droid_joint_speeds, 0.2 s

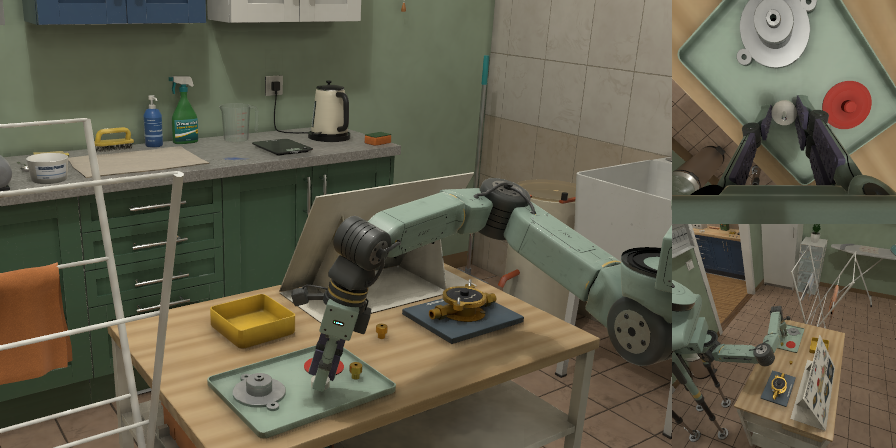R joints 30 105 -84 108 -86 83 55, 697 232 45, 22 10 -97, 43 -90 1, 30. Torso joints 616. Base. Camera 95 1178 681, 50 -81 -31, -85 -53 3

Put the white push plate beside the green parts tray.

[-0.01, -0.08, -0.11, 0.04, -0.11, -0.09, -0.02, 0.78, 0.000, 0.000, 0.000, 0.00]
